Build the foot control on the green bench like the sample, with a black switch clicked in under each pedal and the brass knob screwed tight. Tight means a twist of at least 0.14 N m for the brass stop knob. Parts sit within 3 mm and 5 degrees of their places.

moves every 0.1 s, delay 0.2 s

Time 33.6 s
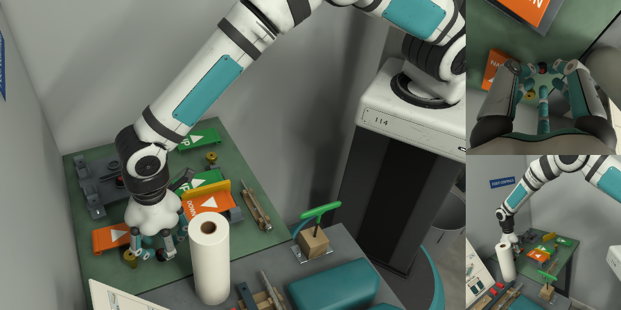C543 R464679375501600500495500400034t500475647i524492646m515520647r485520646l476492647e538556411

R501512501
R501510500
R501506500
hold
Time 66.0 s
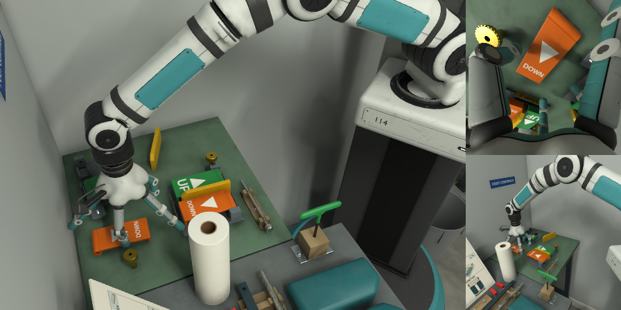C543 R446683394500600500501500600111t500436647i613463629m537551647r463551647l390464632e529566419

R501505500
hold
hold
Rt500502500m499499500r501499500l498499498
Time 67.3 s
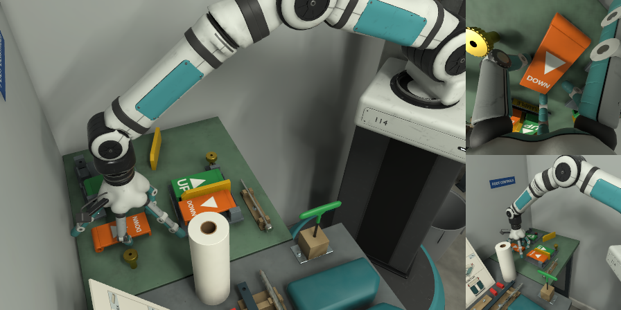C543 R446686394500600500501500600065t500460647i613463629m523532647r476534647l389464631e528567419

Rt500508500m493491500
Rt500508496i499500501m496494497r504494497l499500499
Rt500517492i496501503m492489493r509489493l502501501
Rt500524488i493502506m488484490r513484490l505502504
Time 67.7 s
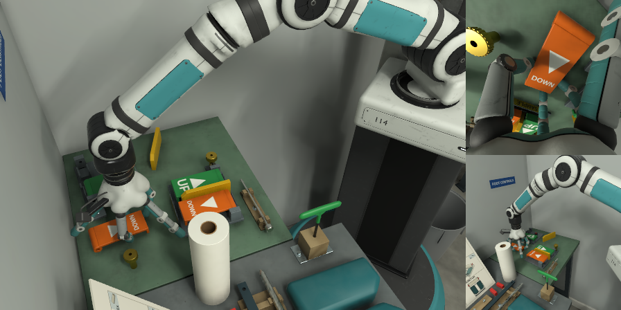C543 R446685394500600500501500600057t500463647i612463630m521529648r478530647l390464632e528567419

Rt500522490i494502505r512485492l506502505
Ri494502505l504501503
Ri494502505m488483492l502501501
Ri494502504l501500501
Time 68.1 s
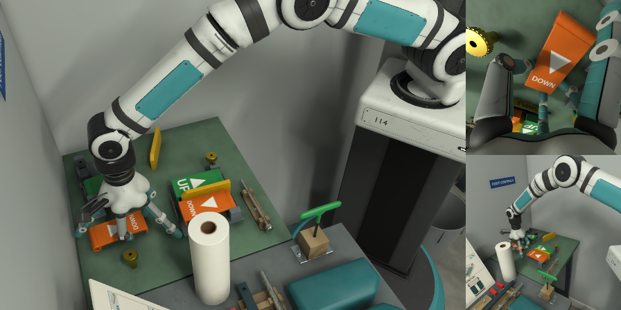C543 R446686394500600500501500600055t500465646i605465636m521529646r479528646l398467639e528567419

Ri494502504
R501498501
R501491501i495502503r512487494l499500499
R501482501
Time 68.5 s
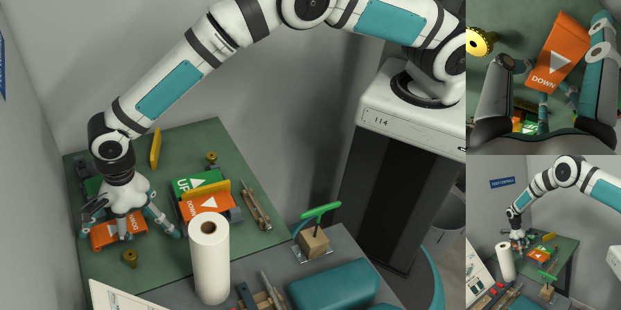C543 R446685394500600500501500600055t500465646i599468640m522529646r479528646l401468641e528567419

R499472506
R496467515i496501502l497499498
R492471529
R487480540500499500500
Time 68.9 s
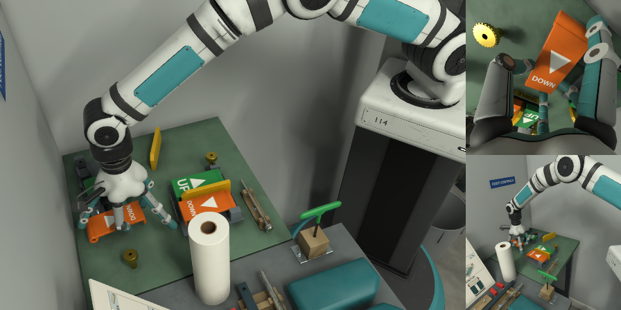C543 R444673399500600500501500600055t500465646i594469643m522529646r479529646l404469643e530562421

R484489546
R483496548500499501500i497501502
R484499549
R485500548
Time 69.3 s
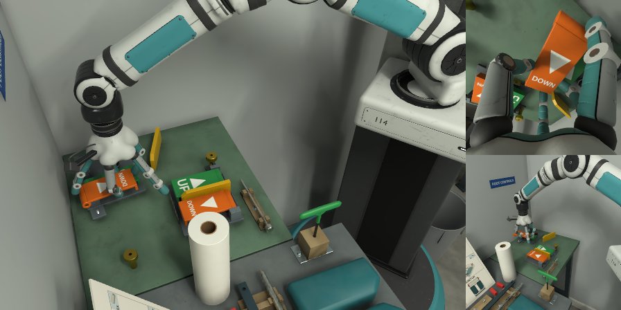C543 R438670416500600500500500600055t500465646i594469643m522529646r479529646l402468642e528562431

R486503544501500501500i499501501
R487507540
R490507530501499500500i499500500m487483491r513488493
R495506519i500500499
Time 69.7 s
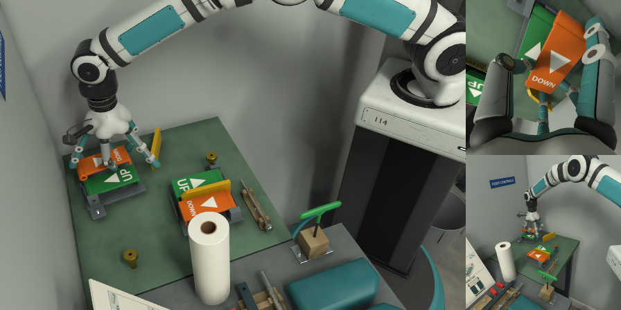C543 R430672436499600500500500600055t500465646i594469643m522529646r479529646l402468642e524568440

R498502508
Rt500520491i497501501
R501498500500500501500i495502503r512487494
hold
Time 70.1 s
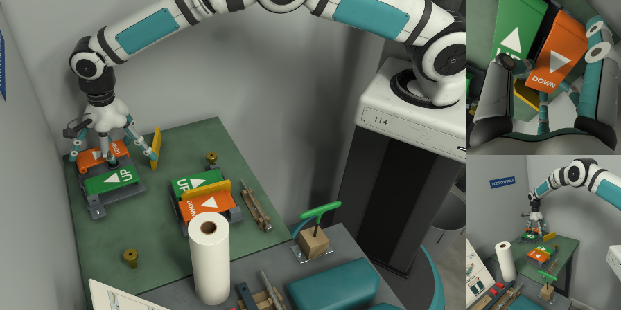C543 R429674441500600501499499600055t500465646i594469643m522529646r480529646l402468642e523571442

hold
hold
hold
R502504501500501502500i497501501m486483491
R502509502500502504500
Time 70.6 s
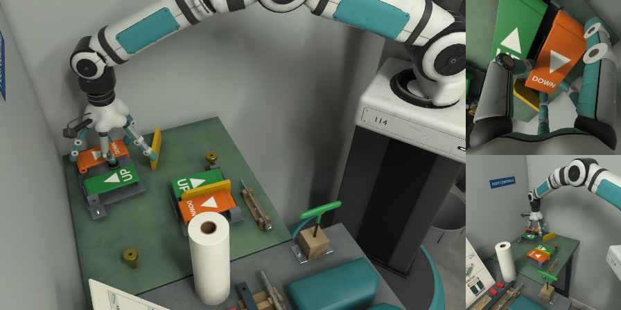C543 R429674441499600501499499600055t500465646i593470644m522529646r480529646l402468642e523570442

R501511502
R501510502
R501508501
R501505500
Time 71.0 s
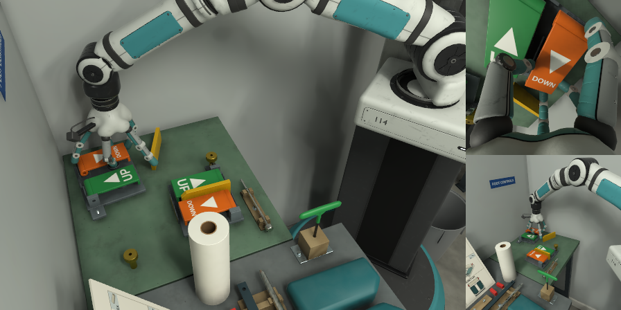C543 R428679442496600501500499600055t500465646i593470643m522529646r480529646l402468642e523571442

R501502500
hold
hold
Rt501521490i496501502m485482490r513487493
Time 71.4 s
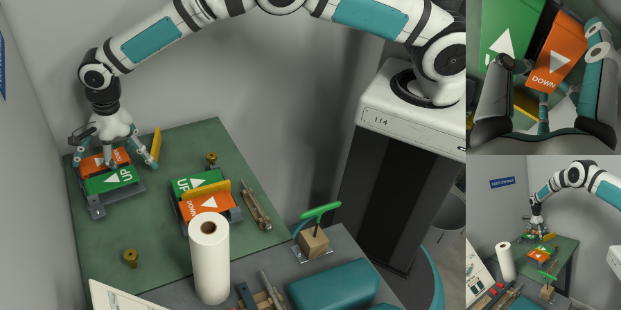C543 R428680442496600501500499600055t500465646i592470643m522529646r480529646l403468642e522572442

Rt501522490m485481490r514486493
Rt500517493i497501501m488485493r511489495l499499499
Rt500506498i499500500m496495498r504496499l499500500
R501499501t500499500i501500500m500501500r499500500
Ri500500501
R501499501i499500500m499499500r500499500
R500498502m500499500r501500500l501500501
R500496503t500499500m501501500r500502500l500500501
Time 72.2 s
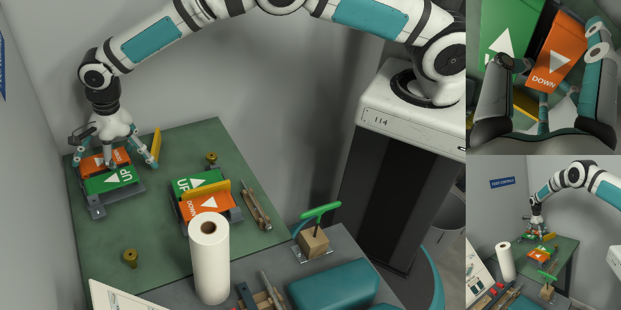C543 R428680442496600501500499600059t500463646i593469643m523531647r478530647l402469641e522572442

R500490502t500495499i503500499m503504499r497505499l498499498
R501483501500499500500t500494500i512497493m503505499r496504500l492497494
R505478501500495500500t500495500i512497493m501503500l494498496
R509476501500488500500t500501500i516495488m498499500r500498500l486495488
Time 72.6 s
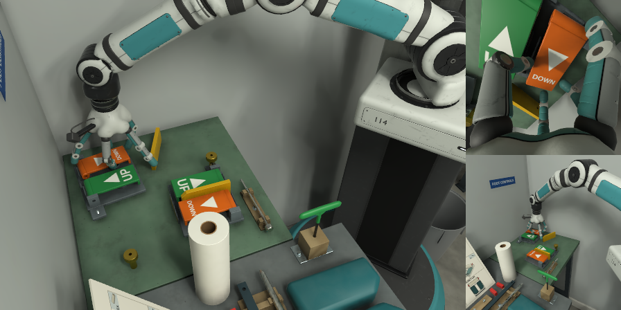C543 R428676443496600501499499600069t500458646i599468639m526534646r476534646l400467640e523570442

R515483502501473499500t500506500m496495500r503495500
R520494503501460498500t500509500m494492500r505492500
R522499503501455498500t500511500m493491500r506491500
R523500503501454499500t500511500m493491500r507491500
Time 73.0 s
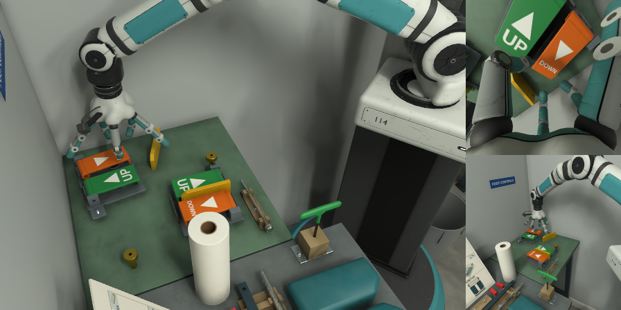C543 R434670444497600500462499592059t500463646i612464630m522531646r478530646l389464630e527562443

R524500503501453499500t500511500m493491500r507490500
R524500504501454499500t500503500m499498500r501498500
R522500504500457499500t500508497i498501502m495493497r505493497l502501502
R519500503500462498500t500501500i501500500m499499500r501499500l499500500
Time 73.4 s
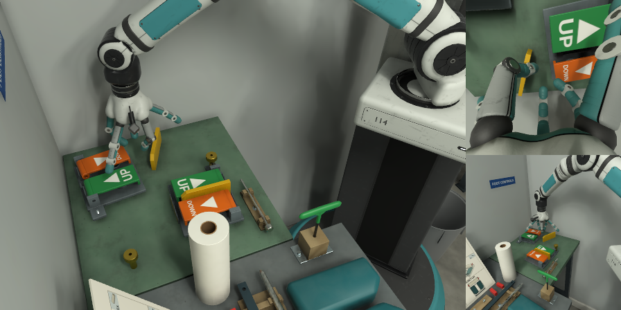C543 R445671445498600500407498537036t500475646i612463629m515521647r485521647l388463629e532554444

R514499502500472499500t500503501m498497500r502497500
R510499501500483499500t500499501m500500501r500501500
R506499501500492499500t500513493i496501503m493490494r508490494l504501503
Rt500501500i499500500m500500501r500500501l501500500
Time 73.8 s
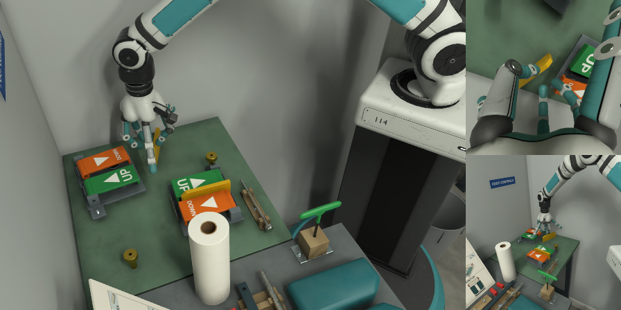C543 R450671446500600500400500502029t500478646i613463629m513519646r487518646l387463629e534551444

Rt500502499i500499500m499498499r501499499l501500500
Rt500510495i498501502m494491495r505492495l502501502
Rt500498502i501500499m501501501r499501501l498500499
Rt500505498i498501502m497495498r503495498l500500501
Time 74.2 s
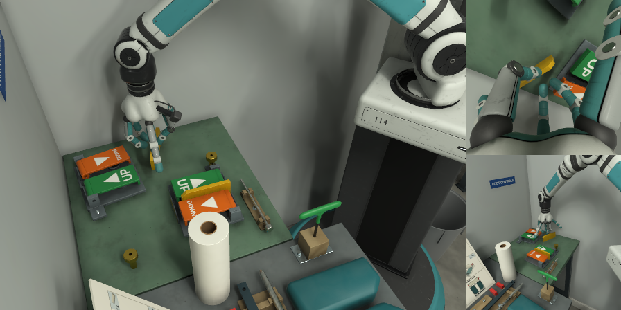C543 R450671446500600500400500500011t500488641i611464631m508511642r492511642l390464631e534551444

Rt500491505i503499498m504506504r496506504l498499498
hold
hold
R501504500l496499497
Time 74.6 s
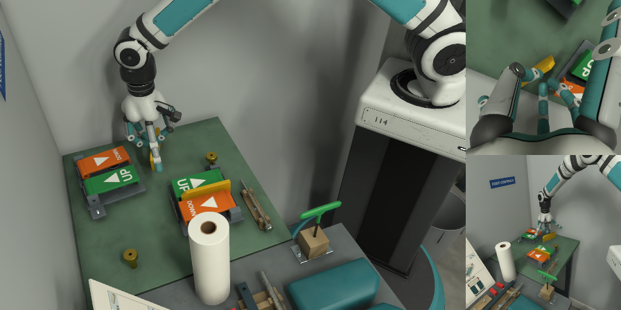C543 R450671446500600500400500500021t500481646i613463630m511515645r489515645l389464631e534551444

R501509500500499501500l496499496
R500512500l497499497
R501512500501500500500
R501511500
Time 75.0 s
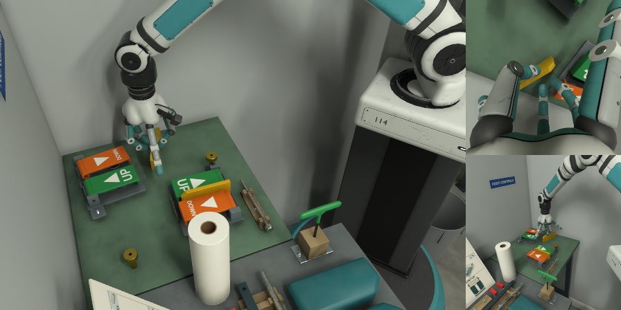C543 R450676446500600500400500499025t500479647i611464631m512516646r488517646l387463629e533552444

R501508500
R501504501
hold
hold
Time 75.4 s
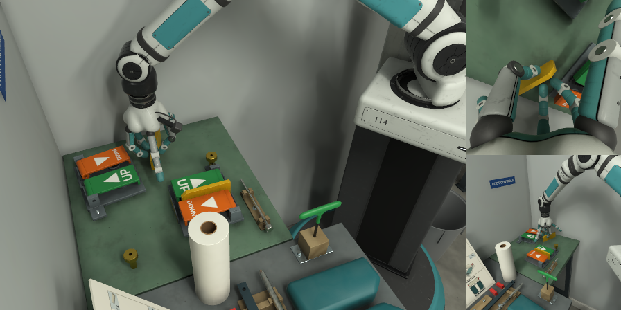C543 R450679446500600501400500500025t500479647i611464631m512516646r488517646l387463629e531555444

Rt500502500m499499500r500500501
Rt500505500m497496500r502497500
Rt500505500
Rt500505500m497496500r503496500
Rt500505500m497496500r503496500
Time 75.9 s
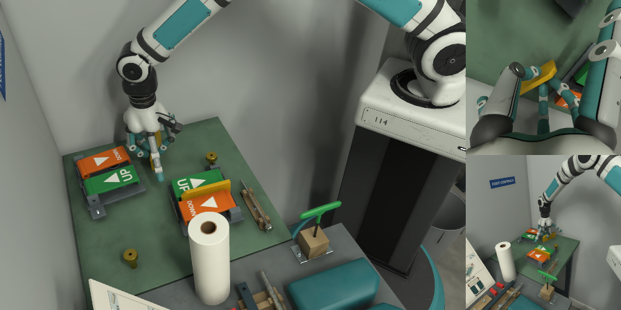C543 R450679446500600501400500500019t500483647i611464631m510514647r489515646l387463629e531555444

Rt500505500m497496500r503496500
Rt500505500m497496500r503496500
Rt500500499m500499500r503496500
Rt500502499m499498499r501499500
